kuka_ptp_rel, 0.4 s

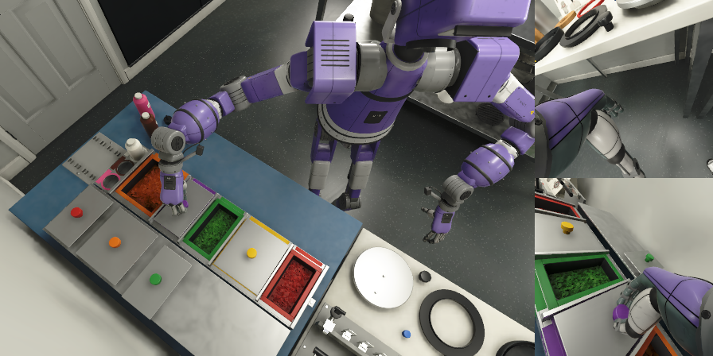R joints -14 45 54 91 69 -74 -31, 273 -598 964, 1 2 -100, 100 -7 1, 21, tips 15 28 124, 24 64 125, 6 65 125, -10 44 56. L joints 30 66 -73 109 15 -44 72, 273 279 750, -25 0 -97, -97 1 25, 96, tips 15 12 123, 21 -106 124, 4 -106 125, -13 -107 122. Torso joints 518. Base. Camera 649 -369 1894, -45 3 -89, 1 100 3

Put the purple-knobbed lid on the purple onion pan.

R: PTP_REL {A1 0.49, A2 -0.02, A3 -0.75, A4 -1.29, A5 -0.02, A6 0.76, A7 -0.91}
R: GRIP(6.5)
R: SET_thumb({thumb_x -0.7, thumb_y -8.5, thumb_z 2.9})
R: SET_index({index_x 0.8, index_y 3.0, index_z 1.0})
R: SET_middle({middle_x 0.1, middle_y 4.3, middle_z 2.1})
L: PTP_REL {A1 0.03, A2 -0.04, A3 0.00, A4 0.02, A5 0.02, A6 -0.09, A7 -0.03}
